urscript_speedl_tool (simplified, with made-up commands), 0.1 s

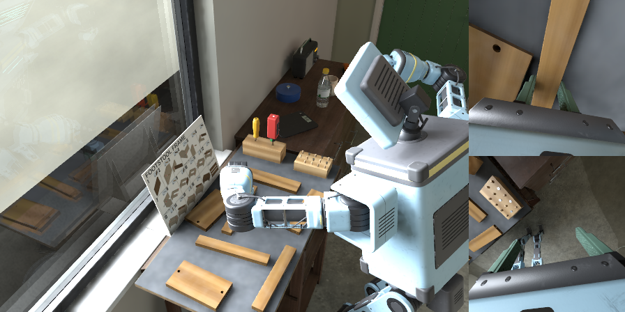R 511 940 1470, 1 100 0, 78 0 62, 110. L -23 1218 1180, 0 100 0, 92 0 -40, 41. Base. Camera 2078, -2 62 78, 100 4 0

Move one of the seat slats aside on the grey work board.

right: speedl(in_tool([0.000, 0.000, 0.000, 0.00, 0.00, 0.00]), a=5)
right: rq_move(0)
left: speedl(in_tool([0.002, 0.001, -0.031, 0.00, 0.00, 0.00]), a=5)
left: rq_move(182)
set_base([0.000, 0.000, 0.00])
